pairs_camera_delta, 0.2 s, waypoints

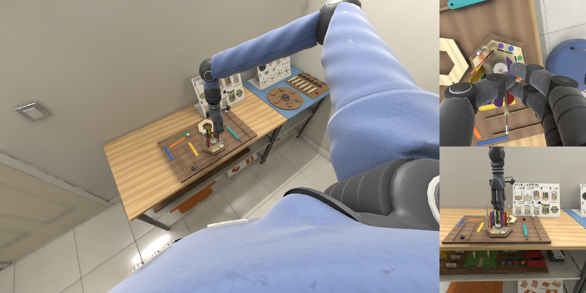R -14 -96 914, 7 59 80, 31 75 -58, 0, tips 0 -7 175, 15 5 178, -15 4 177. Base. Head -20 55. Camera 891, 0 -57 -82

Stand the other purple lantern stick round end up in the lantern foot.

position x=+3 y=-11 z=+7 rotation rx=-0.1 ry=-10.7 rz=-16.3 thumb thumb_x=+0 thumb_y=+8 thumb_z=-4 index index_x=+0 index_y=-8 index_z=-3 middle middle_x=+0 middle_y=-5 middle_z=-3 | base forward=+0 left=+0 turn_left=+0.0 | head pan=+0.2 tilt=-0.1
